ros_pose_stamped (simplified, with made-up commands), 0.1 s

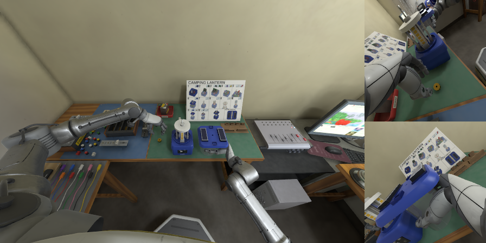R 549 -89 94, 31 93 -21, 95 -32 0, 88, tips 10 -1 134, 25 103 136, 7 104 135, -11 104 131. L 584 230 90, 0 -1 -100, -25 97 0, 39, tips 14 -23 134, 26 -78 135, 7 -78 135, -11 -44 72. Base. Head 8 46. Camera 134 12 684, 69 10 -72, 14 -99 0
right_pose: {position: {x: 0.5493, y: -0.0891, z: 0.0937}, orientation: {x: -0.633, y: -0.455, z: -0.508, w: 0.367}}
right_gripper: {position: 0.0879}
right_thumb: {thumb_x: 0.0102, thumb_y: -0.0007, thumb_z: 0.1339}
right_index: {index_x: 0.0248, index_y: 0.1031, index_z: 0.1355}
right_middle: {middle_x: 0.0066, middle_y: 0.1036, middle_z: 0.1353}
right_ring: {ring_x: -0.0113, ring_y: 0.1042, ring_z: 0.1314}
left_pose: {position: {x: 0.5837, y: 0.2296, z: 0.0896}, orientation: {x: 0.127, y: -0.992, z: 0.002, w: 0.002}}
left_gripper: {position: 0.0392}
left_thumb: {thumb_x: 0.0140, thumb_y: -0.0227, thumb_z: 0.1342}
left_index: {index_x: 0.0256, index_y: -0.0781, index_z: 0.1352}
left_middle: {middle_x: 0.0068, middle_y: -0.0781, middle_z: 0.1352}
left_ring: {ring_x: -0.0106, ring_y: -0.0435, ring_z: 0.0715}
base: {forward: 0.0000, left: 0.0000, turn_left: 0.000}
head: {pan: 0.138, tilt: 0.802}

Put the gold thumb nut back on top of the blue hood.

right_pose: {position: {x: 0.5493, y: -0.0885, z: 0.0945}, orientation: {x: -0.632, y: -0.455, z: -0.509, w: 0.367}}
right_gripper: {position: 0.0732}
right_thumb: {thumb_x: 0.0102, thumb_y: 0.0234, thumb_z: 0.1340}
right_index: {index_x: 0.0245, index_y: 0.0929, index_z: 0.1367}
right_middle: {middle_x: 0.0064, middle_y: 0.0959, middle_z: 0.1352}
right_ring: {ring_x: -0.0113, ring_y: 0.0999, ring_z: 0.1320}
left_pose: {position: {x: 0.5841, y: 0.2301, z: 0.0595}, orientation: {x: 0.128, y: -0.992, z: 0.002, w: -0.001}}
left_gripper: {position: 0.0394}
left_thumb: {thumb_x: 0.0144, thumb_y: -0.0230, thumb_z: 0.1346}
left_index: {index_x: 0.0260, index_y: -0.0784, index_z: 0.1353}
left_middle: {middle_x: 0.0068, middle_y: -0.0774, middle_z: 0.1347}
left_ring: {ring_x: -0.0106, ring_y: -0.0436, ring_z: 0.0718}
